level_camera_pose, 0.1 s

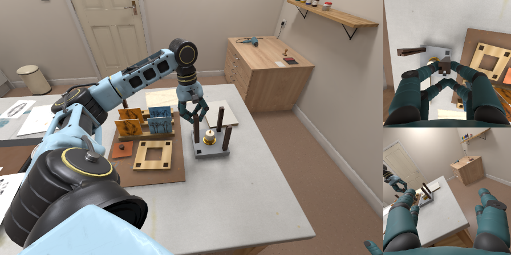R 382 377 64, 2 16 99, 90 43 -9, 112, tips 19 -66 131, 19 66 131, -19 66 131, -19 -66 131. L 7 412 470, 14 98 -10, -96 12 -25, 11, tips 19 11 130, 19 -17 131, -19 -4 128, -19 6 128. Base. Head 45 45. Camera 622, 0 70 71, 100 0 0
R596594266502516599590543491112t500500500i500500500m500500500r500500500 L502603368514598490404512475011t500500500i500500500m500500500r500500500 B500500500 E500500

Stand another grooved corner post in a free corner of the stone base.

R595594266502516599590543491112 L504610365514598489402513487000t500481490i500531483m500522486r500478487
